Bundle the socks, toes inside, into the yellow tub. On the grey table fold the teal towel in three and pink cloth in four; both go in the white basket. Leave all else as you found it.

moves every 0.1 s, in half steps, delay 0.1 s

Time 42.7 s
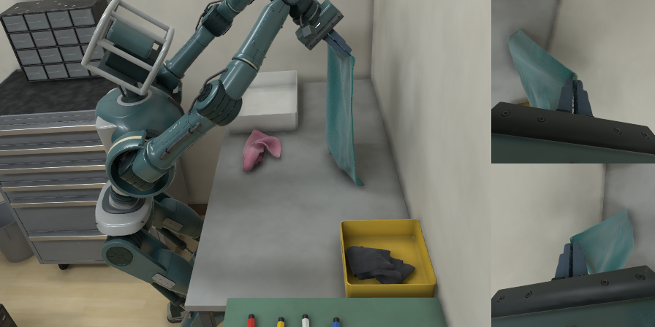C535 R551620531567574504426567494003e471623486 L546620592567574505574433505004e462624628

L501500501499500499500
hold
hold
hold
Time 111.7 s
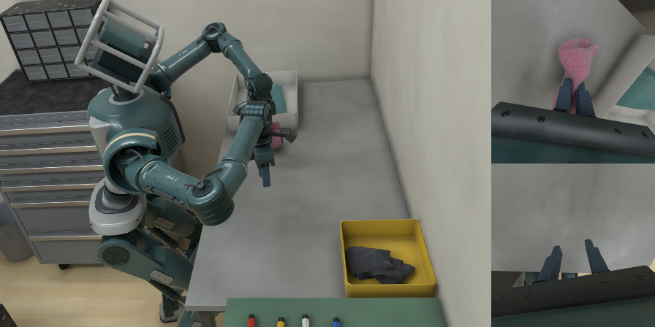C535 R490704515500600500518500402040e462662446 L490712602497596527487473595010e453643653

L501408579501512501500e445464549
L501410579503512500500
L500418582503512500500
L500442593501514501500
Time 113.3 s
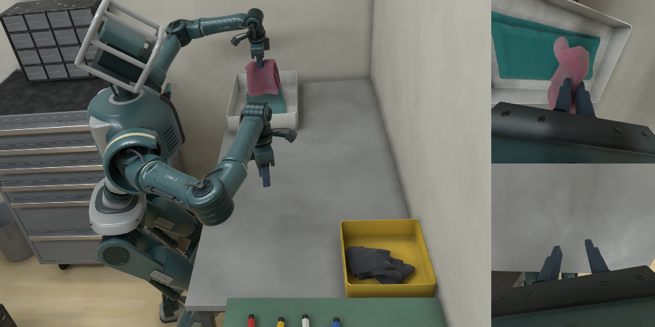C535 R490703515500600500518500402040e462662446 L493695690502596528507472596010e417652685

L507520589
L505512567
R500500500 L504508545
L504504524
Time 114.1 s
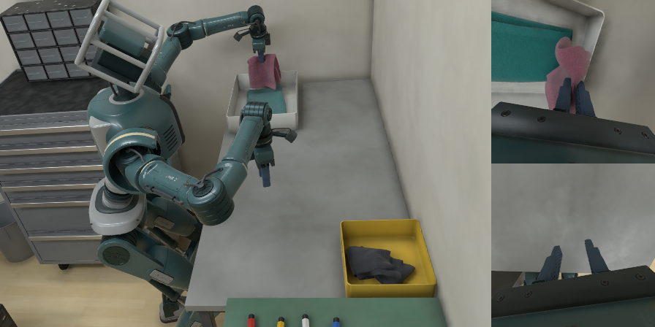C535 R490704515500600500518500402040e462662446 L494699710502596529507471595010e418654685

hold
L501498499
hold
hold
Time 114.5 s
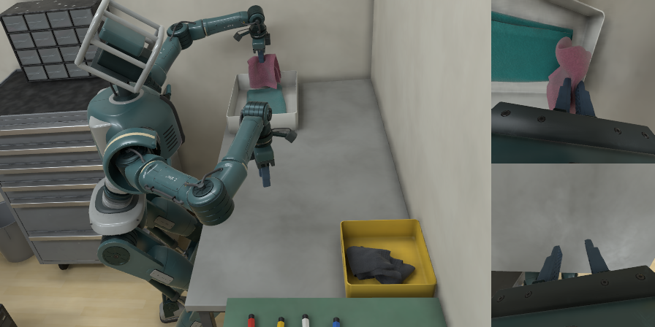C535 R490704515500600500518500402040e462662446 L495698710502596529507471595010e419654685

hold
hold
hold
hold
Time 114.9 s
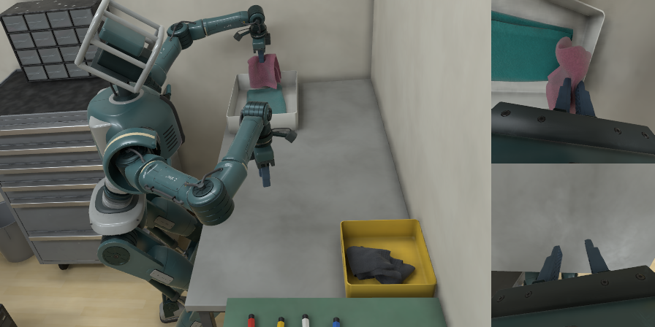C535 R490704515500600500518500402040e462662446 L495698709502596529507471595010e419654685

hold
hold
hold
hold
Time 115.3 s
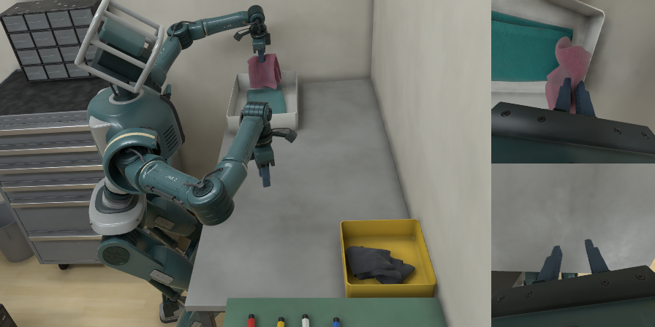C535 R490704515500600500518500402040e462662446 L495698709502596529507471595010e419654685

hold
L499518493
L499538484503502500500
L498548466
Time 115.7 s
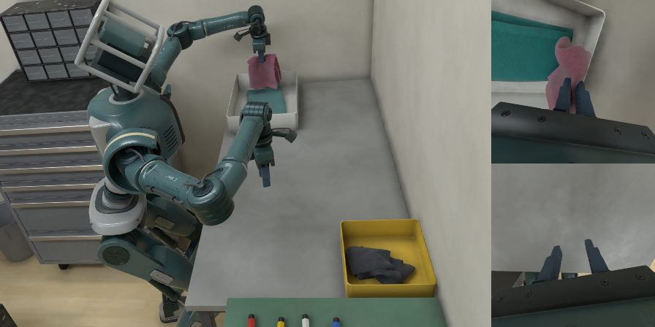C535 R490704515500600500518500402040e462662446 L494701708502596529507471595010e418655685

L497544448504500499500
L496538432506500500500
L494534426507500499500e500498500
L494536423507502499500
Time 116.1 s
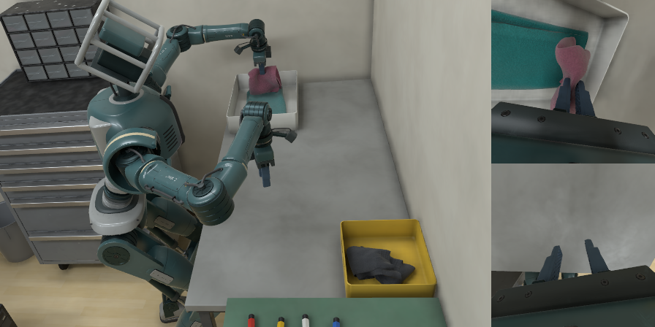C535 R490704515500600500518500402040e462662446 L494710697502595533507467594010e417657686

L494540426508502500500
L495548431511500500500
L496550432513500499500
L496552435513500499500
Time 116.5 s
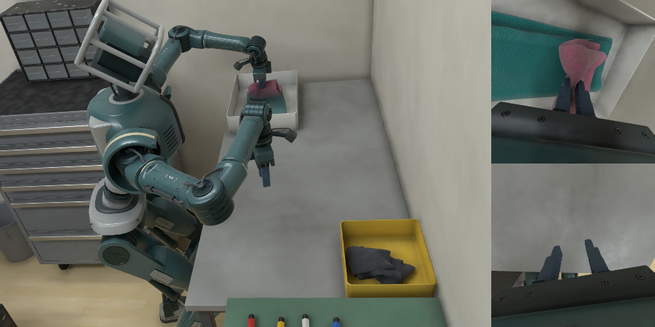C535 R490704515500600500518500402040e462662446 L492719682503592539507461592010e421658685

L496552440513500499500
L496544452511500500500
L497534465508500500500
L498518480504500499500
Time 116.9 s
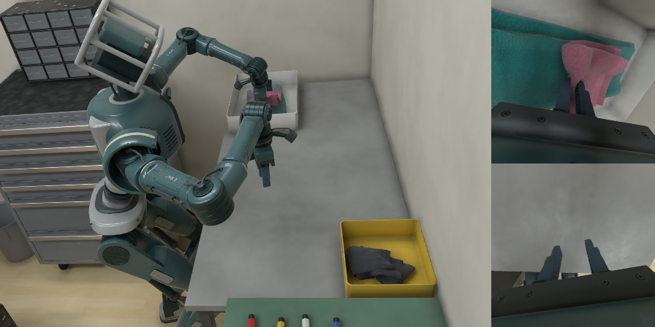C535 R490704515500600500518500402040e462662446 L492729671503588547507453588010e428659682

hold
hold
hold
L500498500500500500526
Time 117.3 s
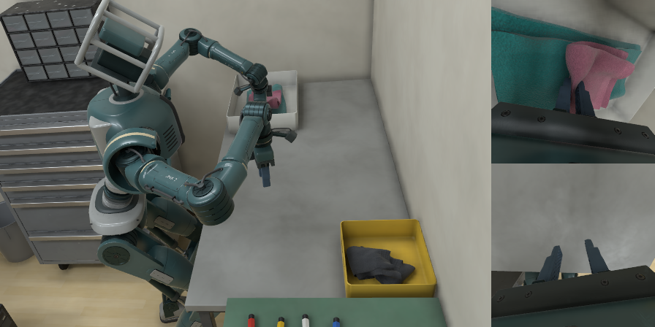C535 R490704515500600500518500402040e462662446 L491730669504588547507452588010e428660682

hold
L500496500
L500496497
L499496479e512492492
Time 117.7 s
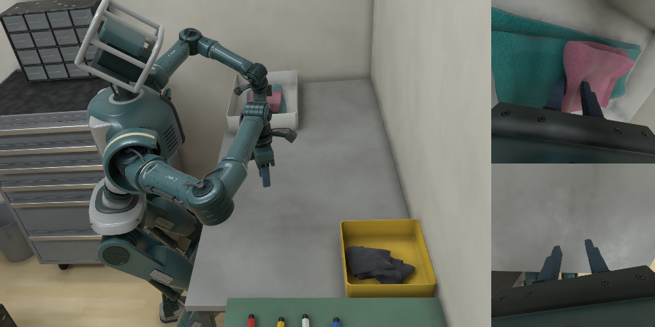C535 R490704515500600500518500402040e462662446 L491730669504588547507452588035e428659682

L498492460496500501500e514488489
L497468448486500502500e503480494
L497438445476500501500
L504406455470502495500
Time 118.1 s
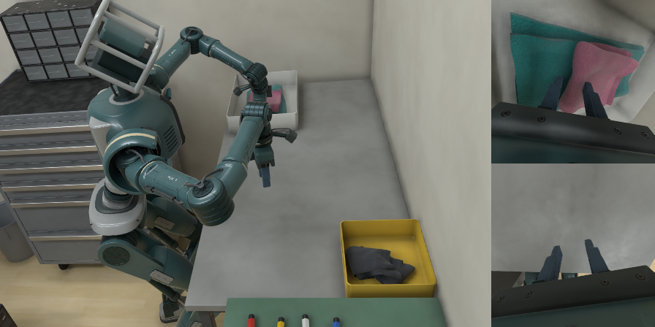C535 R490704515500600500518500402040e462662446 L491725660503591542507458591036e429656681

L514386468471502489500
L525376482474504481500
L531376490479504475500
L533386494484504474500
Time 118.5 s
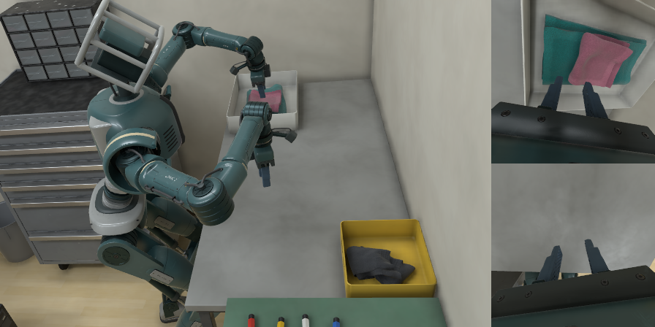C535 R490704515500600500518500402040e462662446 L494702654514596523506476597036e422651683

L530400494487504477500e483476500
L523424495489502483500
L516448496493502487500
L508474500
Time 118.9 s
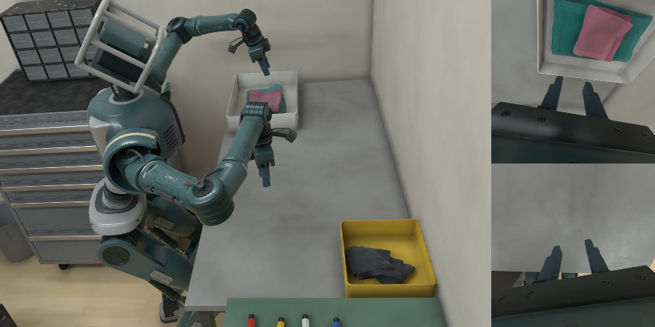C535 R490704515500600500518500402040e462662446 L500683653528595514505484599036e420647682

hold
L500500500500500500500
hold
hold
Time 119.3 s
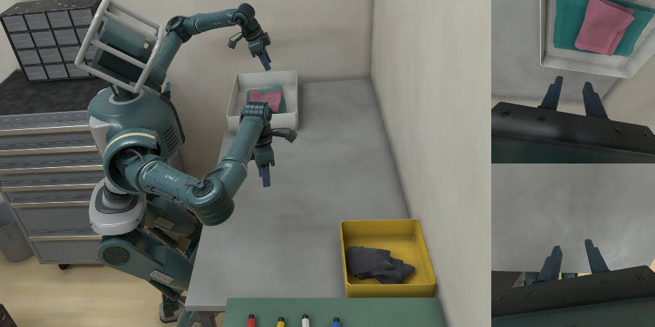C535 R490704515500600500518500402040e462662446 L500680653530594513506485599036e420647682

hold
hold
L500502500
hold
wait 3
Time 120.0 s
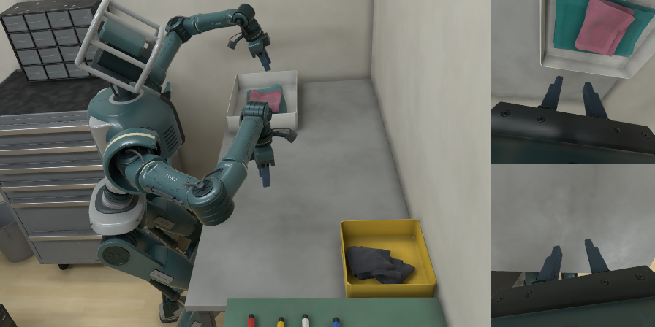C535 R490704515500600500518500402040e462662446 L500681653530594513506485599036e420647682

hold
hold
hold
hold
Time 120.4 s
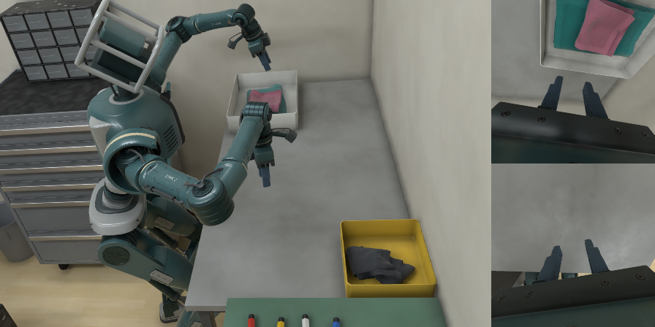C535 R490704515500600500518500402040e462662446 L500681653530594513506485599036e420647682

hold
hold
hold
hold
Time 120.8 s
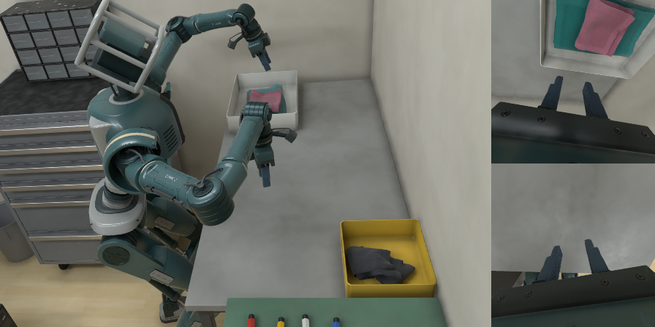C535 R490704515500600500518500402040e462662446 L500681653530594513506485599036e420647682

done
